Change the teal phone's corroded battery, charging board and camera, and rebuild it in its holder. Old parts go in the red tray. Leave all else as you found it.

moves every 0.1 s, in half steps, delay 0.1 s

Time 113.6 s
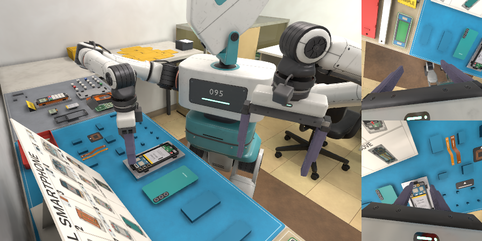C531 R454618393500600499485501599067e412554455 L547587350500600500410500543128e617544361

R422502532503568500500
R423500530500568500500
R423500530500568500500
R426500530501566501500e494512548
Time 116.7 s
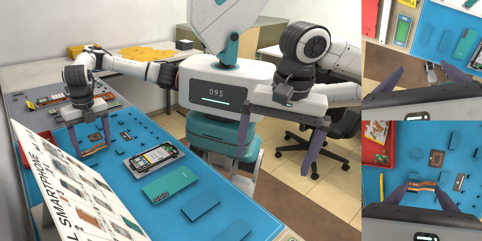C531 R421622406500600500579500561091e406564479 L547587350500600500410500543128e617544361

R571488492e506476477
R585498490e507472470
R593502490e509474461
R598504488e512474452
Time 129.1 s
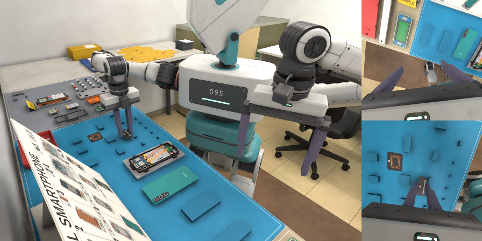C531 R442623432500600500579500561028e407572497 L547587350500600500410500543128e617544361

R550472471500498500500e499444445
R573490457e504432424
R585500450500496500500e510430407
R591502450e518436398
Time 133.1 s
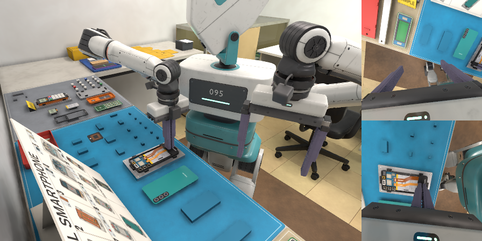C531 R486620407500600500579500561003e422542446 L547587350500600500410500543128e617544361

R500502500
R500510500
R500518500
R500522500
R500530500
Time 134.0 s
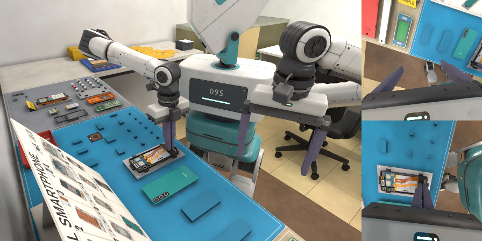C531 R486621407500600500579501561003e422542445 L547587350500600500410500543128e617544361

R500502500
hold
hold
hold
R499492501
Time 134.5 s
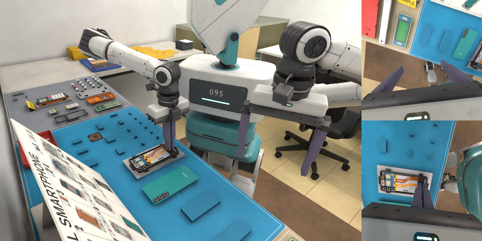C531 R486621407500600500579500561003e422542446 L547587350500600500410500543128e617544361

R494484503500500500540
R476484507500500500540
R455490514500500500540
R432494522500500500540
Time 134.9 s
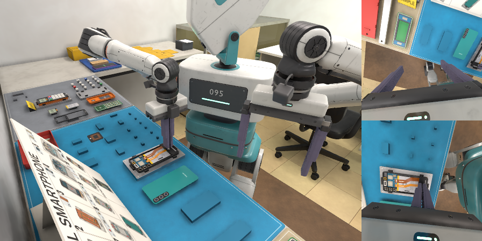C531 R483618408500600500579500561003e421542448 L547587350500600500410500543128e617544361

R415498527500500500540
R406500530500500500521e459542590
R403502530e468544590
R403500530e476550585
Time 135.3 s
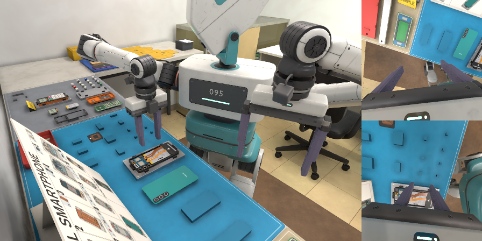C531 R466618413501600500579500561054e411550466 L547587350500600500410500543128e617544361

R402500531e483552580
R402500531e491550576
R403500530
R403500530
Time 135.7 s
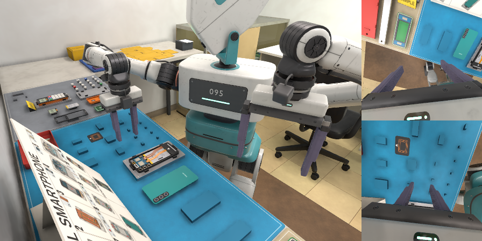C531 R444618420501600500579499561054e407562485 L547587350500600500410500543128e617544361

R401500530
R405500529
R412500527
R430506520
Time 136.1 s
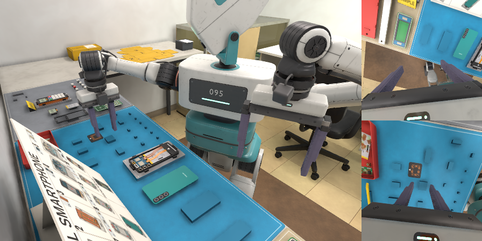C531 R423618427501600500579499561054e408573498 L547587350500600500410500543128e617544361

R453514512
R476518507
R491520503
R497514500
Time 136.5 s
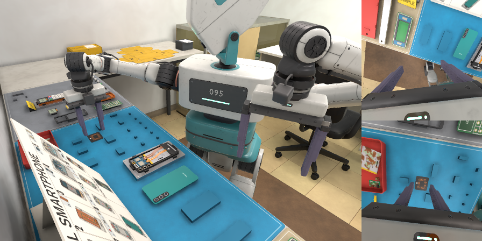C531 R412620430501600500579500561054e409577502 L547587350500600500410500543128e617544361

hold
hold
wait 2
R501500499
hold
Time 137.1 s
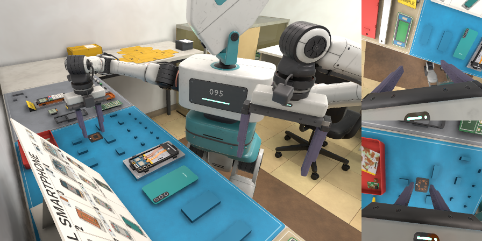C531 R412622430500600500579500561054e409577502 L547587350500600500410500543128e617544361

R501500499
hold
hold
hold
R500510500
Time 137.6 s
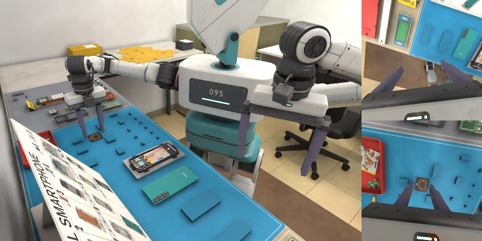C531 R412622430500600500579500561054e409577502 L547587350500600500410500543128e617544361

R500520500
R501520501
R501516501
R500510500
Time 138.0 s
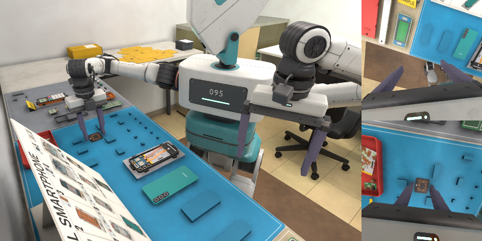C531 R412626430500600500579500561054e409578503 L547587350500600500410500543128e617544361

hold
R500502500500500500491
hold
hold
hold
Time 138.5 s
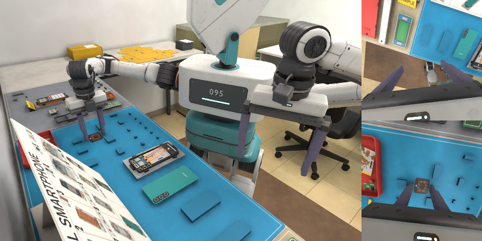C531 R412626430500600500579500561049e409578503 L547587350500600500410500543128e617544361

hold
hold
R500488500500500500496
R501474499
R510460490
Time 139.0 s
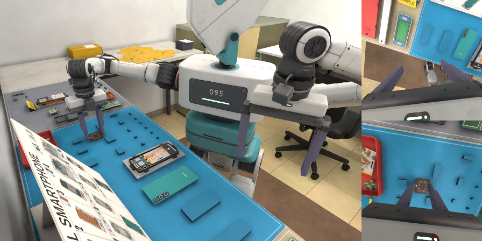C531 R412625430500600500579500561047e409578503 L547587350500600500410500543128e617544361

R524456479
R547472462e492458457
R566492447500498500500
R576500437500496500500
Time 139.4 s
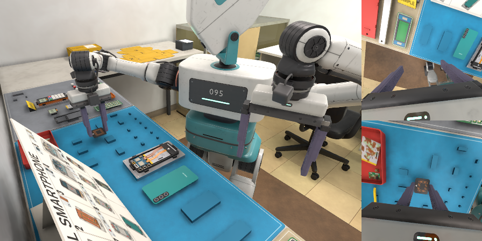C531 R420618424500600500579500561047e407572497 L547587350500600500410500543128e617544361

R583502433
R586502433499498499500e504450418
R584502432499498499500e511450414
R584502432499496499500e518454410
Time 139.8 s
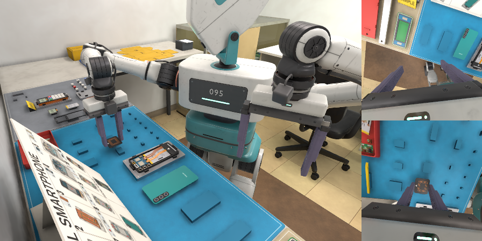C531 R438618410499600501578500563047e407561479 L547587350500600500410500543128e617544361

R583502433
R577502436
R570502443499498499500
R551502458
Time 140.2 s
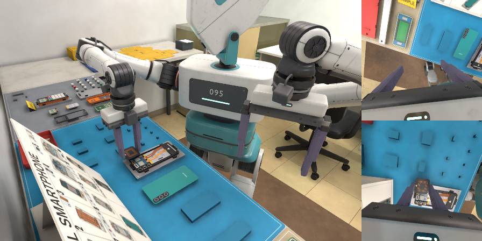C531 R456618395499600501577500564047e412552458 L547587350500600500410500543128e617544361

R531500475
R514500489
R504500496
hold
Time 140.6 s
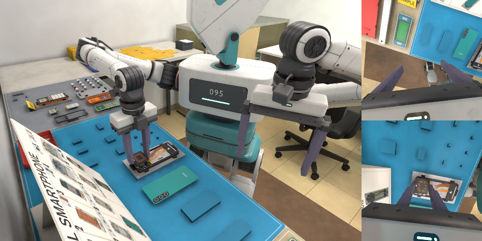C531 R462619390500600500576500565047e416550450 L547587350500600500410500543128e617544361

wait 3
R499500501
hold
R499500501
hold
hold
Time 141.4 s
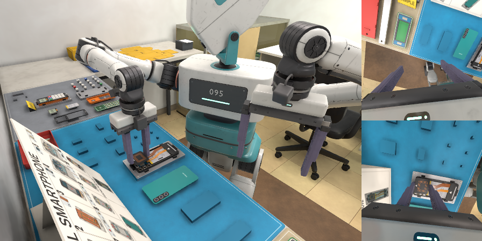C531 R462619391500600500576500565047e416550450 L547587350500600500410500543128e617544361

hold
R500510500499504499500
R500518500499508499510
R500514500500506500504
hold
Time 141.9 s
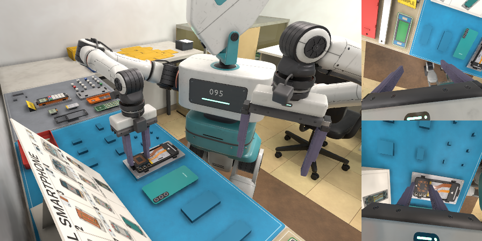C531 R462621391500600500579500562048e415551450 L547587350500600500410500543128e617544361

hold
hold
R500496500
R500492500e504490501
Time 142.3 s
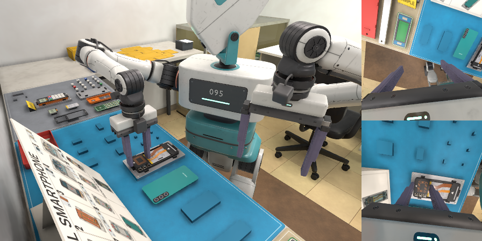C531 R462621391500600500579500562051e416551450 L547587350500600500410500543128e617544361

R500492500500502500500
R500494500
hold
hold
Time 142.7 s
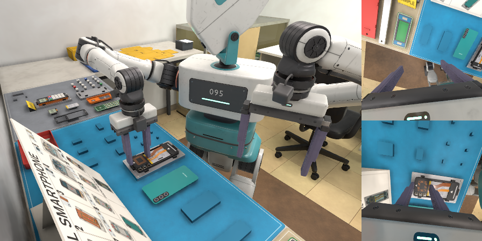C531 R462620391500600500579500561051e416549450 L547587350500600500410500543128e617544361

R500500500500500500471
hold
hold
hold
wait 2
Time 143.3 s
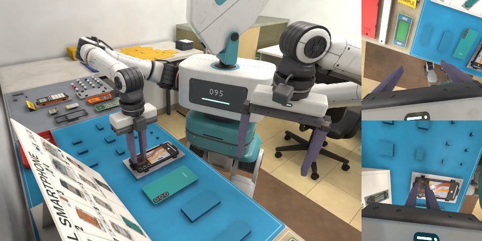C531 R462620391500600500579500561022e416549450 L547587350500600500410500543128e617544361

R500502500
R500510500
R500520500
R500526500
R500534500
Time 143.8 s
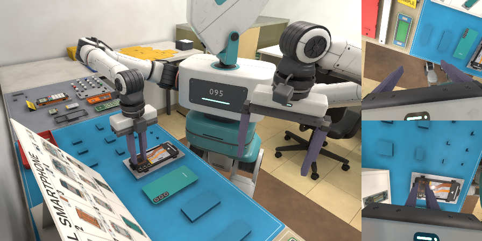C531 R462621391500600500579500561022e416550450 L547587350500600500410500543128e617544361

R499536501
R499532501
R499520501
R499506501
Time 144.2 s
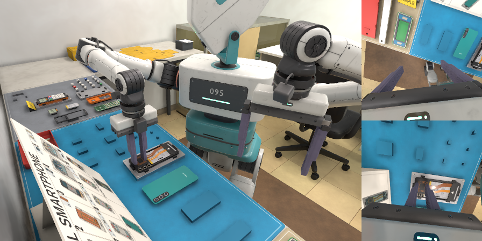C531 R462621391500600499579501561022e416550450 L547587350500600500410500543128e617544361

R499502501
hold
hold
hold
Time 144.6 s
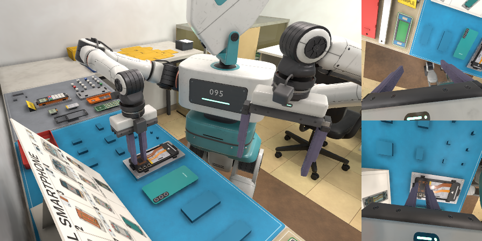C531 R462621391500600500579500561022e416550450 L547587350500600500410500543128e617544361

R500492500500498500500
R503482497500494500540
R514482489500476500540
R526490481500456500540
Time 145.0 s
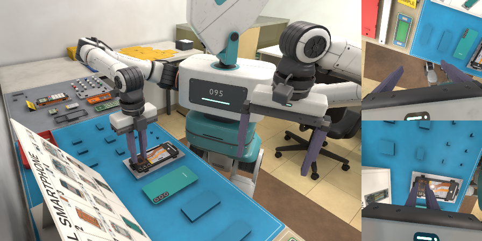C531 R462619390500600500577500564022e416550450 L547587350500600500410500543128e617544361

R536496471500440500540e522494459
R541498465500430500540
R544500465500426500540
R543502467500424500520
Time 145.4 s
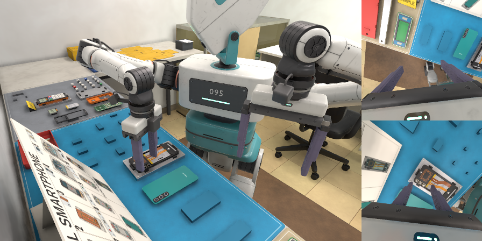C531 R471618384500600500538500592072e420549441 L547587350500600500410500543128e617544361

R544502465500424500500
R544500465499426499500
R544500465499426499500e532508458
R541500465499426501500e534504461
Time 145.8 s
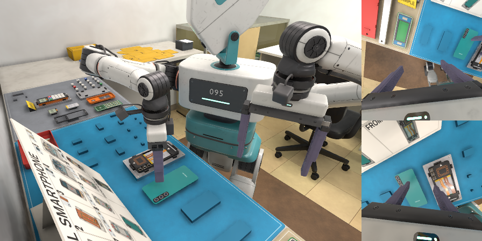C531 R480618376500600501481499598081e427552430 L547587350500600500410500543128e617544361

R537500469499436501500e530508465
R529502478499450499500e522510473
R517510486499470499500e511508486
R507516493500488500500
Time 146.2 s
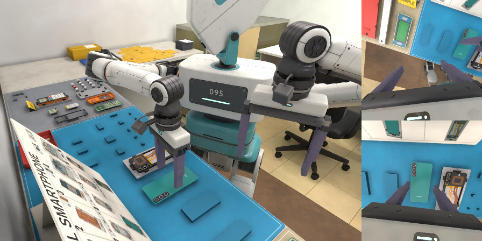C531 R488618370500600500441500581081e433553422 L547587350500600500410500543128e617544361

R501512499
hold
hold
hold
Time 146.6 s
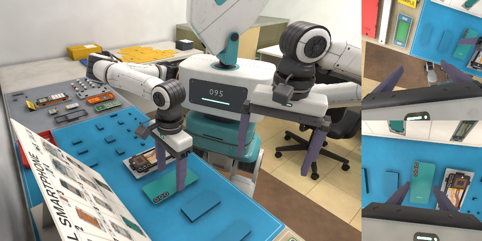C531 R488620370500600500439500579081e434554421 L547587350500600500410500543128e617544361

R500512500
R500522500
R500522500
R500516500
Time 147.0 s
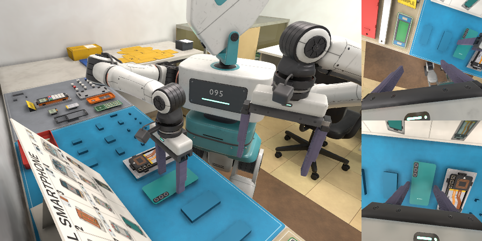C531 R488623370500600500439500579081e434556421 L547587350500600500410500543128e617544361

hold
hold
R500500500500500500489
hold
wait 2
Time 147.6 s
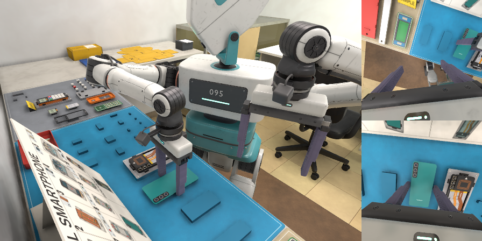C531 R488625370500600500439500579081e434557421 L547587350500600500410500543128e617544361

hold
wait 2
R500500500500498500495
hold
hold
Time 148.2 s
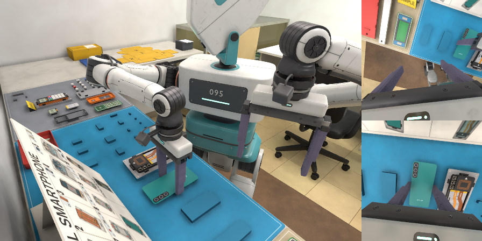C531 R488625370500600500438500579073e434557421 L547587350500600500410500543128e617544361

R500490500
R499480501
R494472511
R488468522
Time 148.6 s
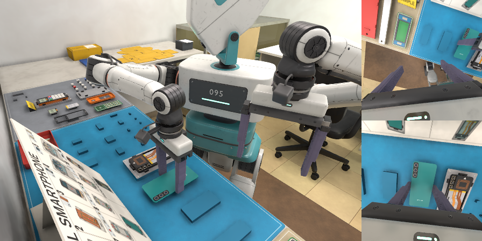C531 R488622370500600500438500578073e434556421 L547587350500600500410500543128e617544361

R478478541
R468492559500498500500
R461500572500496500500
R458502577e451500564
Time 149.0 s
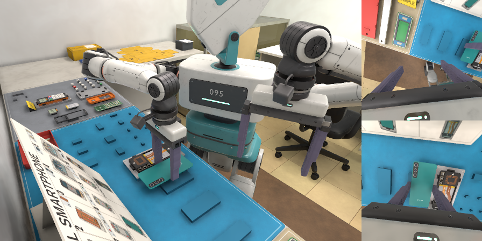C531 R484618378500600499438500578073e427554428 L547587350500600500410500543128e617544361

R461504572503498500500e457502562
R468504562503498500500e465506553
R478502544503498500500
R486500525
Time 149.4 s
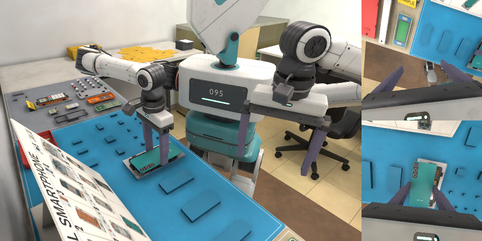C531 R475619394500600499436501577073e417555442 L547587350500600500410500543128e617544361

R494500511
hold
hold
hold
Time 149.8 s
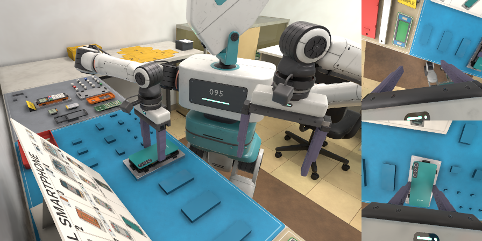C531 R474619398500600500436500577073e416555445 L547587350500600500410500543128e617544361

hold
R499508499500504500500
R499514499500506500500
R500512500500506500500
R500508500500504500510
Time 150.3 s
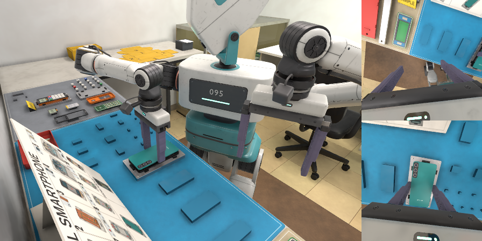C531 R473620397500600500438500578073e415556445 L547587350500600500410500543128e617544361

R500504500500502500507
R500502500
hold
hold
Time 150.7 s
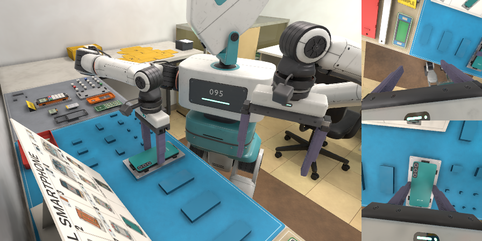C531 R473621397500600500439500579083e415556445 L547587350500600500410500543128e617544361

hold
hold
R500494500
R500488500
R500488500
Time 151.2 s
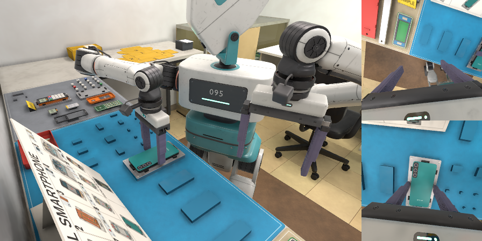C531 R473621397500600500439500579080e415556445 L547587350500600500410500543128e617544361

hold
R500498500
R500498500500500500466
hold
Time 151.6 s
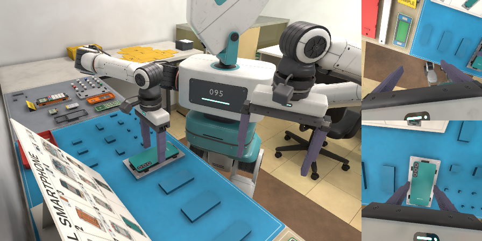C531 R473619397500600500439500579080e416556445 L547587350500600500410500543128e617544361

hold
hold
hold
hold
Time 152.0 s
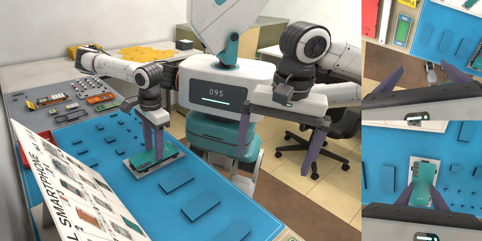C531 R473619397500600500439500579046e416556445 L547587350500600500410500543128e617544361

R500502500
R500510500
R500520500
R500528500
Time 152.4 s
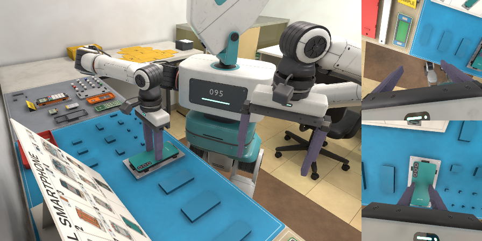C531 R473620397500600500439500579046e415556445 L547587350500600500410500543128e617544361

R499536501500500500500
R499538501
R499534501
R499520501
